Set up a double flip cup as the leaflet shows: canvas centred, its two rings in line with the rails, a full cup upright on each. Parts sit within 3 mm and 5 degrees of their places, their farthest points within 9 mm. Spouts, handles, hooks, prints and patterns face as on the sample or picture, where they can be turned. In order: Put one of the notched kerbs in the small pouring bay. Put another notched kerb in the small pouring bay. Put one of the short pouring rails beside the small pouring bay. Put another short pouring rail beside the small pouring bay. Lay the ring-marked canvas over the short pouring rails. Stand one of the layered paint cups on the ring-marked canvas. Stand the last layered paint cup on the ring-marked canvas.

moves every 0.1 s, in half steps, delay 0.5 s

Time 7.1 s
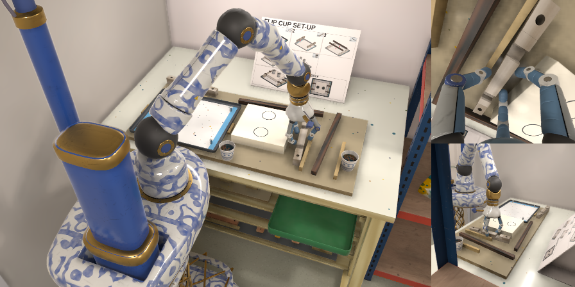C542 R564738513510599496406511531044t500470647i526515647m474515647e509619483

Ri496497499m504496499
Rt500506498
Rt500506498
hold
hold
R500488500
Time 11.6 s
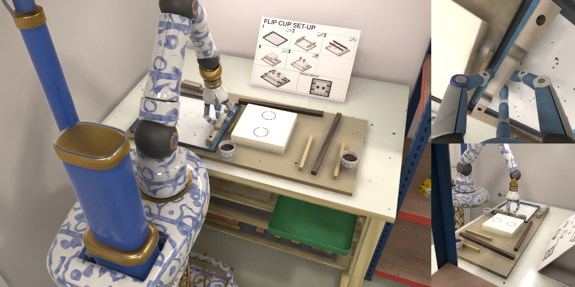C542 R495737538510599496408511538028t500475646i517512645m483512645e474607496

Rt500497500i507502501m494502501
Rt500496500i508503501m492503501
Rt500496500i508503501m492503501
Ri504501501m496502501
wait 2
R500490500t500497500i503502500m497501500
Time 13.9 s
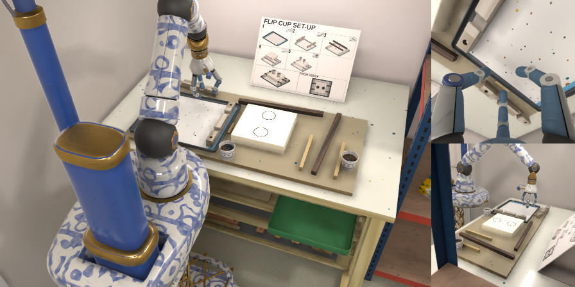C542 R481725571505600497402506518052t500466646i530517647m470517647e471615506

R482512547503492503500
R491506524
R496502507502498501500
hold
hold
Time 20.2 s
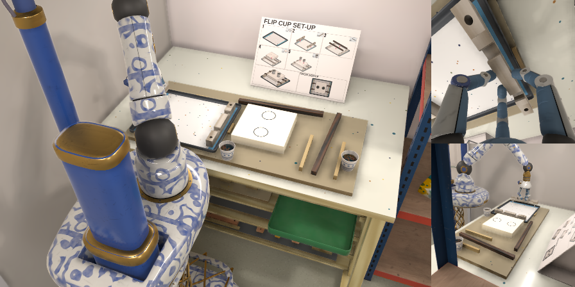C542 R434730564500600501487499599028t500478645i522513647m483508645e442612504

R505502497502500504500
R507506498502500504500
R505510497502498504500m504502500
R503516497
R501520498502500501500m504502499
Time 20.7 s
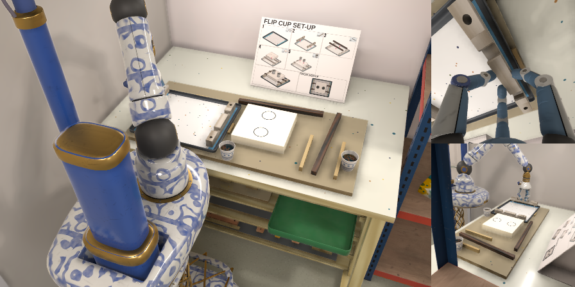C542 R433731564500600501487499599028t500478645i522513647m483508645e440613504

R500518500i494496498
R500514500
hold
hold
Ri493496497
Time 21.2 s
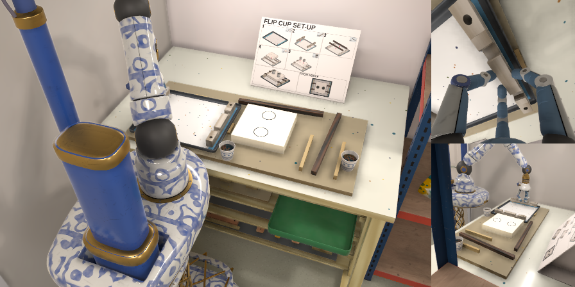C542 R434734563497600502486498599028t500478645i522513647m483508646e443613505

hold
Ri495497498m503501499
Ri498499500m501500500
Rt500499500i501500500m499500500
Rt500498500i501501500m499501500
Rt500497500i502501500m498502500
Rt500497500i502501500m498502500
Rt500497500i502501500m497502500
Rt500499500m497502500
Rt500498501m496504501
Rt500498501m496504501
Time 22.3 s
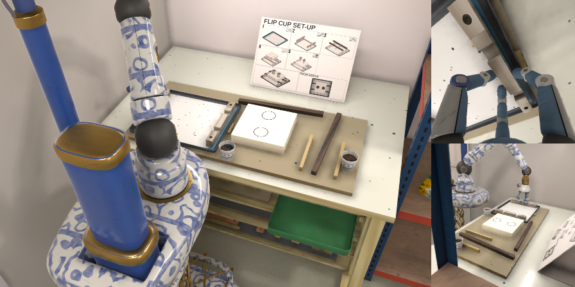C542 R434736563497600502486497599030t500477645i524513647m482508645e443614506

Rt500498501
Rt500498501i499500500m498502501
hold
Ri500500499m499501500
R500490500t500499500m499501500
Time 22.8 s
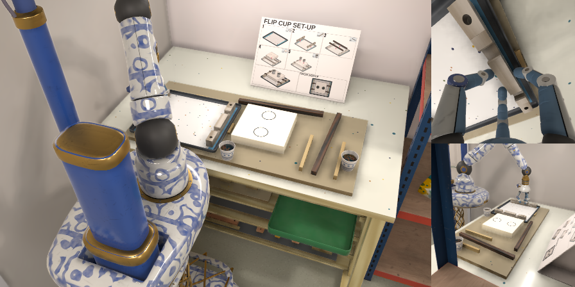C542 R434736563497600502486497599039t500473646i526515647m478512645e443615506

R503478500
R510466500
R524462499500502500500
R548466498500506500500
R572474497498510499500
R595482498498512499500
R608488498498512499500
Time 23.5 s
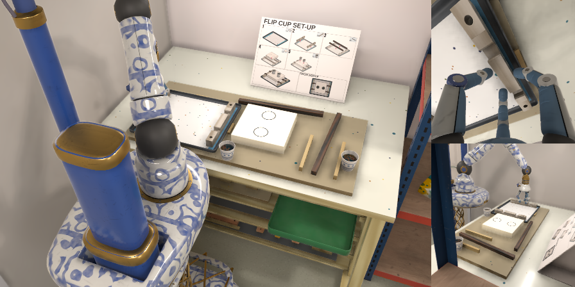C542 R434734563497600502486497599043t500470647i526515646m475515646e443613505

R613492497498512499500
R613494497498512499500
R611496498498512499500
R611496498500512497500
R612498496500514497500
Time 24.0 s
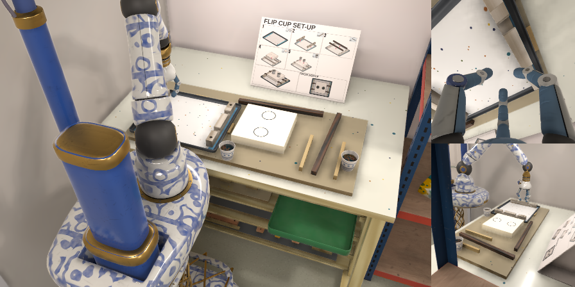C542 R449727563497600502492498600043t500470647i526515646m474515646e450609501

R612500496500514497500
R613504497498512499500
R612504496498512499500
R612506496500512497500
R612506496500512497500
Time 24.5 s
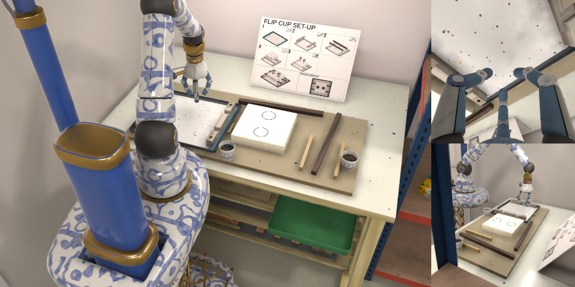C542 R475725563497600501502499600043t500470647i526515646m474515646e462610502

R611506498500512497500
R611508498500514497500
R611508498500514497500
R609508496498512499500
R605510495500512497500
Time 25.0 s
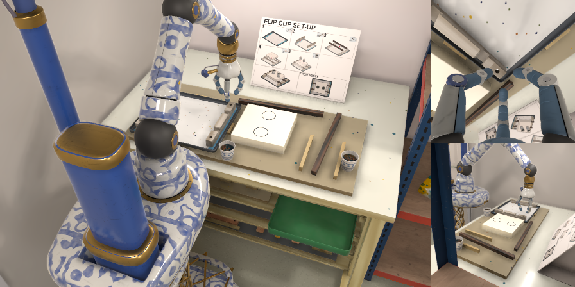C542 R507726562499600500515500599043t500470647i526515646m474515646e475615505

R596514496500510497500
R575518497501508498500
R552516499501506498500
R526508500
hold
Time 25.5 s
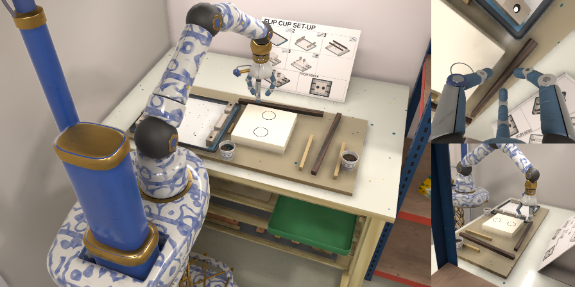C542 R536728562500600499526501597043t500470647i526515646m474515646e490626508

hold
hold
R500510500
R499520502
R499532502500500503500
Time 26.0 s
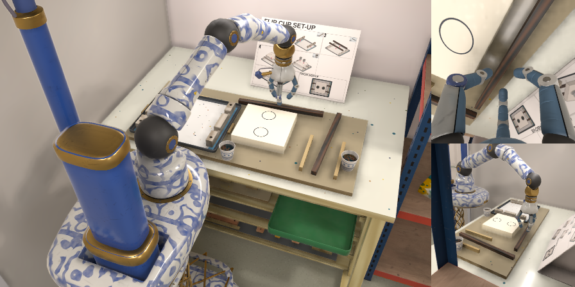C542 R554732562501600499533501595043t500470647i526515646m474515646e500637509

R499538502
R500536500
R500526500
R500514500
hold
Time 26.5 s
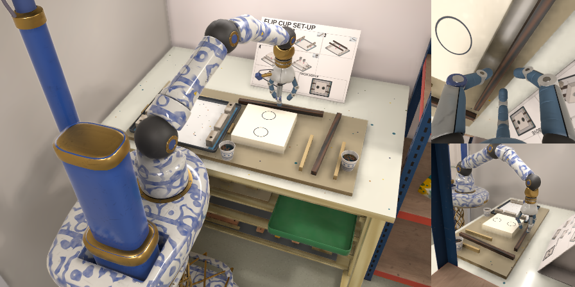C542 R554734562501600499532500595043t500470647i526515646m474515646e500638509

hold
hold
Rt500506500i496498500m504497500
Rt500511500i491495500m509495500
Rt500511500i490495500m510494500
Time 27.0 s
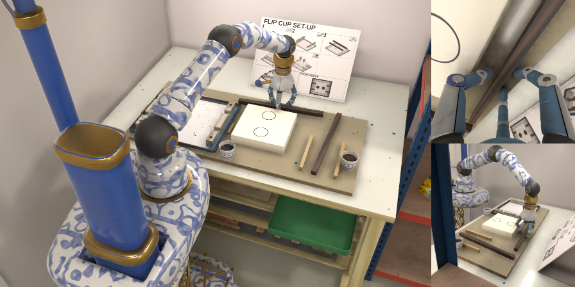C542 R553741562500600499532501595043t500470647i526515646m474515646e502643511

Rt500503499i497498499m504498499
Rt500505498i494496497m507496497
Rt500505497m505496497
Rt500506498m505496498
Ri496497498
Ri496497499m504497498
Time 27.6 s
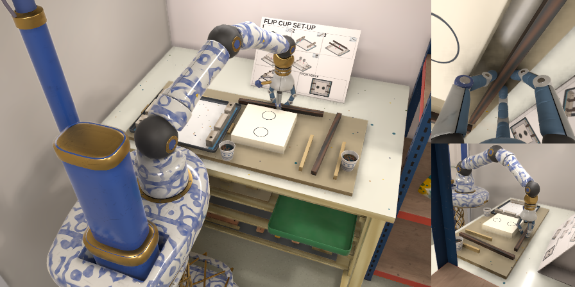C542 R553742562500600499532501595027t500479647i519511646m481511647e502643511

hold
hold
R500486500e492494504
R497472500
R484456500
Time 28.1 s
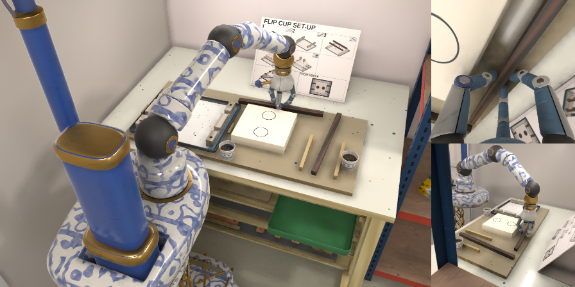C542 R553742562500600499532501595022t500480646i516510645m484510645e502643511

R470446499
R445450501500502500500
R421460502
R404474504500502500500
R397484503499502502500
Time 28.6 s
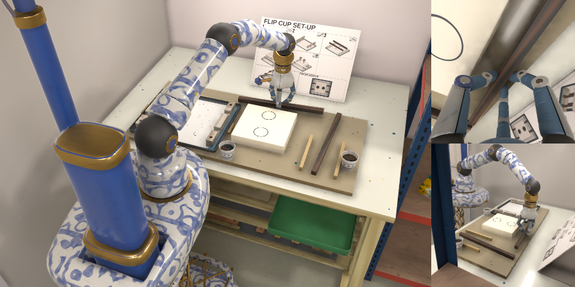C542 R553739562500600500532500595021t500480646i515510645m485510645e500641511

R394490503499504502500
R392490505
R392490505
R394492503499502502500
R392496502
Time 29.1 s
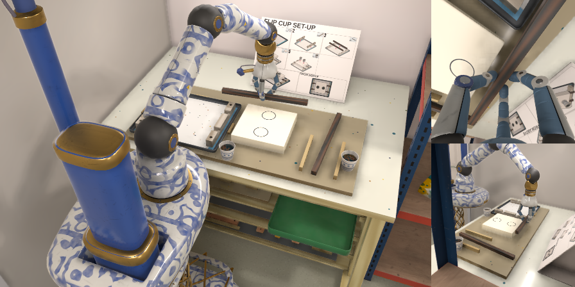C542 R537728562501600500534500594021t500480646i515510645m485510645e489627509

R391498504499502502500
R391500504499502502500
R394502503500504500500
R398508504
R407512504
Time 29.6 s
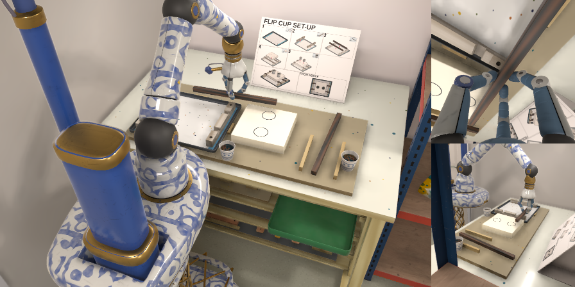C542 R507726563500600500536500593021t500480646i515510645m485510645e474616507

R426516502499502502500
R449518502
R473516501
R490512500
R498506499502500501500
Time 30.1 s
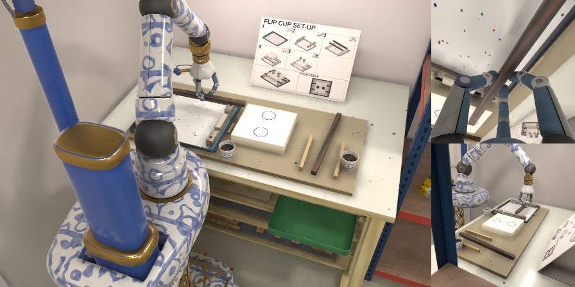C542 R482727563501600500538500593021t500480646i515510645m485510645e459612505

hold
hold
hold
hold
R500502500499500502500
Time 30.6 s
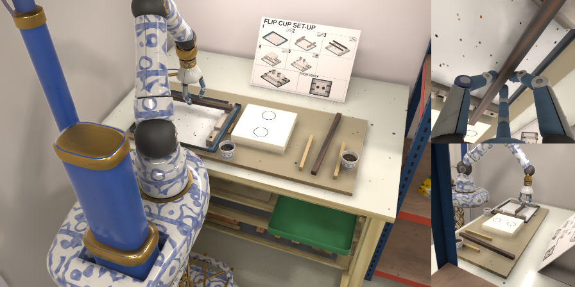C542 R470731564501600499539501592021t500480646i515510645m485510645e454613506

R500504500
R503510500499500502500
R501514498499500502500
R501518498
R500518500499500502500
R500514500
R500510500
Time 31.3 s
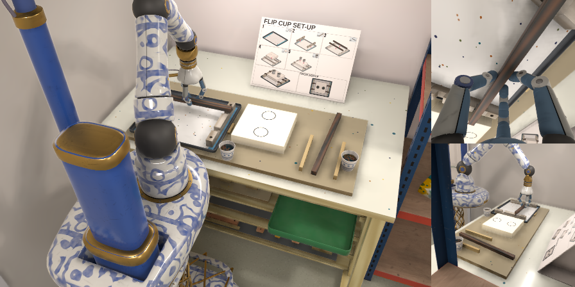C542 R470732564500600499539501592021t500480646i515510645m485510645e455613506

R500506500
hold
hold
Rt500504499i498498499m502497499
Rt500501500i499499500m501499500
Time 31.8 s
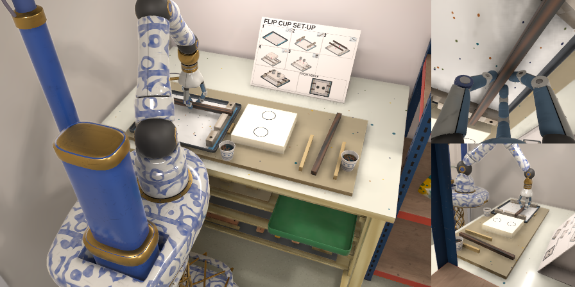C542 R470736563498600498539503592021t500480646i515510645m485510645e456616509

Rt500499500i501500500m499500500
Rt500499500i501501500m499501500
Rt500498500i502501500m498501500
Rt500498500i503501500m497501500
Rt500498500
Rt500498499i503501500m497501500
Rt500498500i503501501m497501501
hold
Ri502500501m498500501
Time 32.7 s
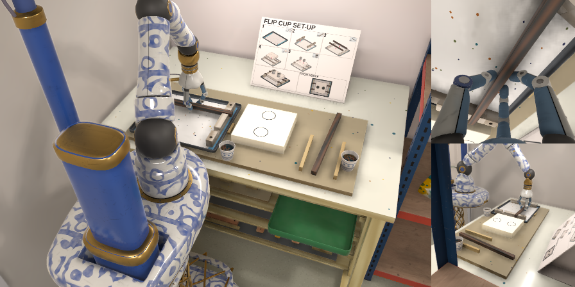C542 R470737564498600498539503592024t500478647i516511645m484511645e456616509

hold
Ri501500500
Rm499500500
hold
R500498500t500498500i503501500m497501500
R500488500t500495500i505502500m495503500
R503478497500498500500i504502500
R515468491500494500500
R530462486500488500500
R556466473500480500500e523478475
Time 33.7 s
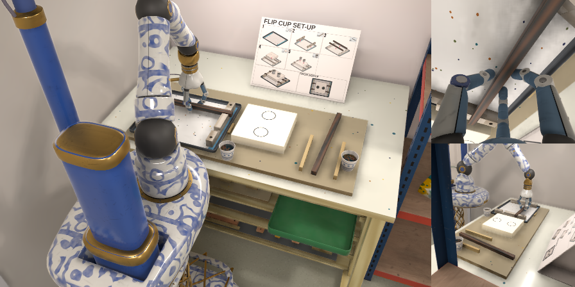C542 R470737564498600498539503592034t500475647i521512646m479512646e456616509

R579476464500472500500
R596486455500466500500
R605490451500462500500
R606492450498460499500
R606494450500460497500
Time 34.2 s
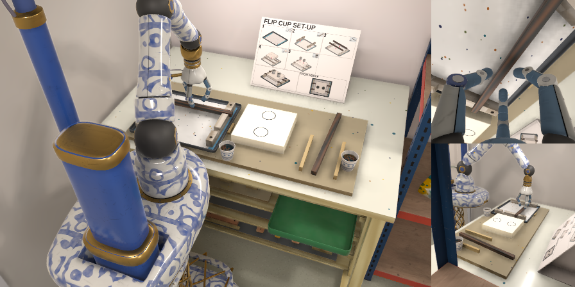C542 R474730562498600498533502594044t500470647i526514646m474515646e457612505

R607496448500460497500
R607496448500462500500
R606498450500462500500
R606500450498460499500
R606502450500460497500
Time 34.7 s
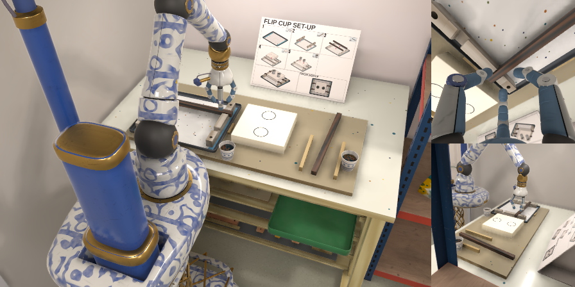C542 R497726551498600498505502600044t500470647i526514647m474515646e470608499

R606504450501460498500
R606504450501462498500
R606506450498462499500
R606508450498460499500
R606510450501460498500
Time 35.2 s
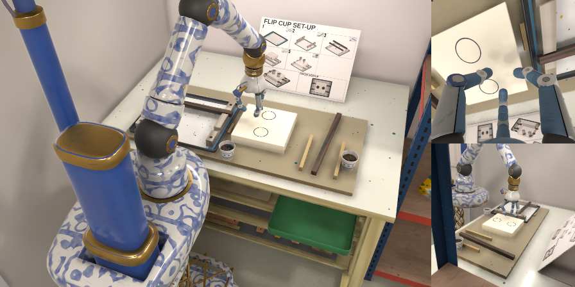C542 R525726538499600498469501595044t500470647i526514647m474515646e486609492

R604510449501462498500
R603512450500462497500
R599514452500462497500
R594514455501466498500
R574510463501472498500
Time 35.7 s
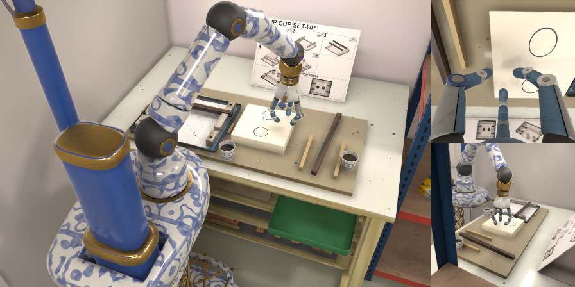C542 R552727526499600498438501578044t500470647i526514647m474515646e502615486

R552508475501480498500
R525504489500490497500
hold
hold
R500498500500500500500
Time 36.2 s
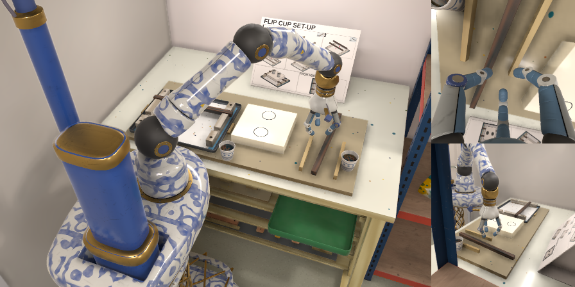C542 R579731513500600499415500553044t500470647i526515646m474515646e518627478

hold
R500500500
R500502500
R499510502
R499518504502500501500
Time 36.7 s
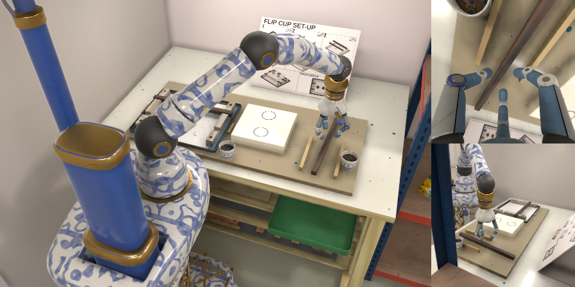C542 R586732510501600499411501545044t500470647i526515646m474515646e522631476

R499530504e507518511
R499538502500502503500
R499536502
R500526500
R500514500
